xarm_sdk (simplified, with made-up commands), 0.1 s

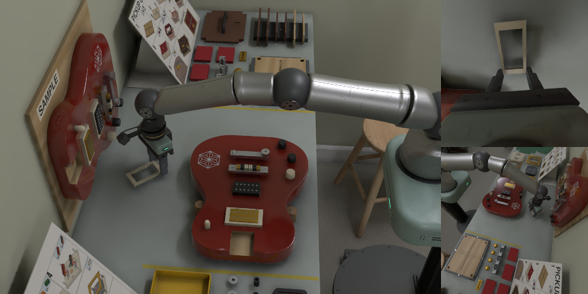R 761 2 26, 0 0 -100, 65 -76 0, 49. Base. Camera 461 1102 1207, 8 -70 -70, -100 -9 -2
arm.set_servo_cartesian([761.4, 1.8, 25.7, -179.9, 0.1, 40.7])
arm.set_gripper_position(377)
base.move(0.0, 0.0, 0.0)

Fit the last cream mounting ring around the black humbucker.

arm.set_servo_cartesian([758.9, 17.5, 27.0, -179.9, 0.2, 63.3])
arm.set_gripper_position(300)
base.move(0.0, -0.2, 0.0)
